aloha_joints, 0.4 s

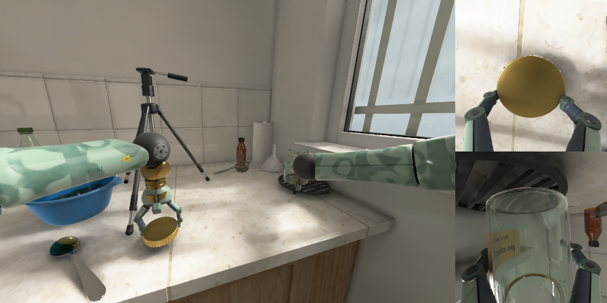R joints 46 52 -61 75 -11 -49 5, 537 -408 982, 78 -52 -34, 55 83 0, 71, tips 0 -43 97, 0 39 97. L joints 60 15 -69 74 -123 91 146, 434 27 928, 0 0 -100, -6 100 0, 58, tips 0 34 96, 0 -35 97. Torso joints 481. Camera 122 -29 1162, 93 -28 -23, -29 -96 0
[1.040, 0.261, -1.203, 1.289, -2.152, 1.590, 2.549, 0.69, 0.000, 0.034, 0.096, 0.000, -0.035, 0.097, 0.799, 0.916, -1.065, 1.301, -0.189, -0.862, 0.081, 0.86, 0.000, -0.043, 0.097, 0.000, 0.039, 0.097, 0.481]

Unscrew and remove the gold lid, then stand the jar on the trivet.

[1.016, 0.245, -1.218, 1.239, -2.170, 1.543, 2.524, 0.52, 0.000, -0.003, 0.084, 0.000, 0.016, 0.075, 0.858, 0.849, -1.064, 0.983, -0.212, -0.625, 0.092, 0.67, 0.000, -0.009, 0.095, 0.000, -0.021, 0.068, 0.481]
